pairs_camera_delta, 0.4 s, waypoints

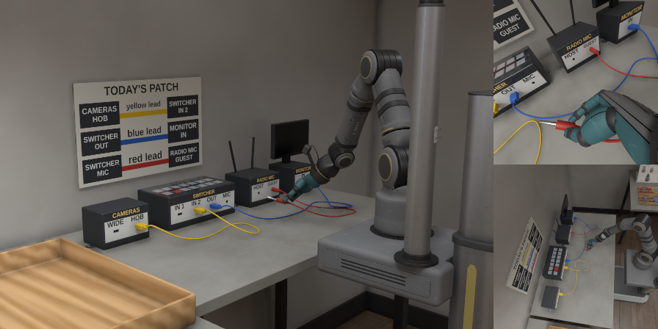R 113 106 1751, -77 60 -22, -5 29 95, 1, tips 11 30 104, 15 50 105, 6 38 53. Base. Camera 522, 0 -98 -20

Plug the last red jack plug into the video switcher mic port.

position x=-80 y=+16 z=+24 rotation rx=-11.6 ry=+29.7 rz=+0.9 grip=-1 thumb thumb_x=+7 thumb_y=+21 thumb_z=-9 index index_x=+2 index_y=-21 index_z=-10 middle middle_x=+0 middle_y=-1 middle_z=+1 | base forward=+0 left=+0 turn_left=+0.0
